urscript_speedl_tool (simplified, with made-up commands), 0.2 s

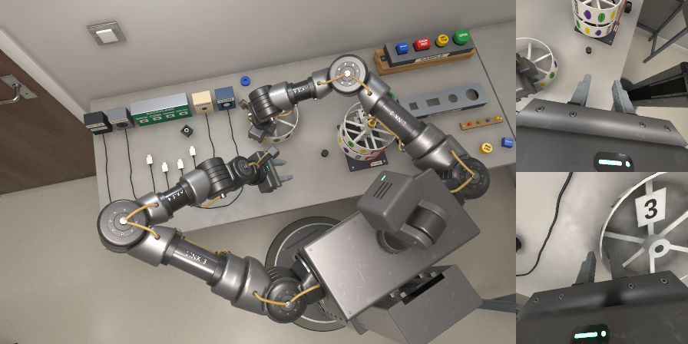R 10 1226 496, 0 100 0, 48 0 88, 24. L 78 1062 317, 66 71 26, 36 0 -93, 39. Base. Camera 1269, 0 96 28, 100 0 0

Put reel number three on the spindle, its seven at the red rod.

right: speedl(in_tool([0.000, 0.000, 0.000, 0.00, 0.00, 0.00]), a=5)
right: rq_move(254)
left: speedl(in_tool([0.000, 0.000, 0.000, 0.00, 0.00, 0.00]), a=5)
left: rq_move(164)
set_base([0.000, 0.000, 0.00])
